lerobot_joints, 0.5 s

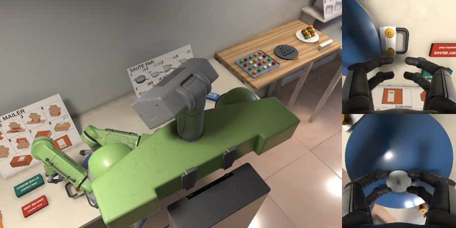R joints -50 25 49 18 144 112 -141, 437 224 901, 0 0 -100, 90 -44 0, 35, tips 18 -26 130, 18 24 130, -18 23 130, -18 -24 130. L joints 30 -9 60 63 122 146 6, 457 410 941, 4 0 -100, -7 100 0, 21, tips 18 19 130, 18 -18 130, -18 -17 130, -18 18 130. Torso joints 759. Base. Camera -287 207 2041, 58 -28 -77, -47 -88 -3
{"right_j1.pos": -49.8, "right_j2.pos": 25.4, "right_j3.pos": 48.6, "right_j4.pos": 17.7, "right_j5.pos": 143.5, "right_j6.pos": 111.7, "right_j7.pos": -140.7, "right_grip.pos": 27, "right_thumb_x.pos": 18.1, "right_thumb_y.pos": -26.1, "right_thumb_z.pos": 130.3, "right_index_x.pos": 18.4, "right_index_y.pos": 24.5, "right_index_z.pos": 130.0, "right_middle_x.pos": -18.4, "right_middle_y.pos": 23.4, "right_middle_z.pos": 130.1, "right_ring_x.pos": -18.4, "right_ring_y.pos": -24.0, "right_ring_z.pos": 129.9, "left_j1.pos": 30.1, "left_j2.pos": -9.0, "left_j3.pos": 60.1, "left_j4.pos": 63.2, "left_j5.pos": 122.5, "left_j6.pos": 146.3, "left_j7.pos": 5.7, "left_grip.pos": 16, "left_thumb_x.pos": 17.9, "left_thumb_y.pos": 18.7, "left_thumb_z.pos": 130.4, "left_index_x.pos": 18.4, "left_index_y.pos": -18.0, "left_index_z.pos": 130.5, "left_middle_x.pos": -18.4, "left_middle_y.pos": -17.4, "left_middle_z.pos": 130.1, "left_ring_x.pos": -18.4, "left_ring_y.pos": 18.0, "left_ring_z.pos": 130.4, "t1.pos": 759.0, "forward.pos": 0.0, "left.pos": 0.0, "turn_left.pos": 0.0}

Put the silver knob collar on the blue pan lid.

{"right_j1.pos": -49.8, "right_j2.pos": 25.4, "right_j3.pos": 48.6, "right_j4.pos": 17.6, "right_j5.pos": 143.5, "right_j6.pos": 111.7, "right_j7.pos": -140.7, "right_grip.pos": 33, "right_thumb_x.pos": 18.1, "right_thumb_y.pos": -29.3, "right_thumb_z.pos": 130.4, "right_index_x.pos": 18.4, "right_index_y.pos": 28.7, "right_index_z.pos": 130.4, "right_middle_x.pos": -18.4, "right_middle_y.pos": 27.5, "right_middle_z.pos": 130.4, "right_ring_x.pos": -18.4, "right_ring_y.pos": -28.1, "right_ring_z.pos": 130.2, "left_j1.pos": 30.1, "left_j2.pos": -9.0, "left_j3.pos": 60.1, "left_j4.pos": 63.2, "left_j5.pos": 122.5, "left_j6.pos": 146.2, "left_j7.pos": 5.7, "left_grip.pos": 16, "left_thumb_x.pos": 17.9, "left_thumb_y.pos": 18.6, "left_thumb_z.pos": 130.4, "left_index_x.pos": 18.4, "left_index_y.pos": -18.4, "left_index_z.pos": 130.4, "left_middle_x.pos": -18.4, "left_middle_y.pos": -17.5, "left_middle_z.pos": 130.1, "left_ring_x.pos": -18.4, "left_ring_y.pos": 18.1, "left_ring_z.pos": 130.3, "t1.pos": 759.1, "forward.pos": 0.0, "left.pos": -0.1, "turn_left.pos": 0.0}
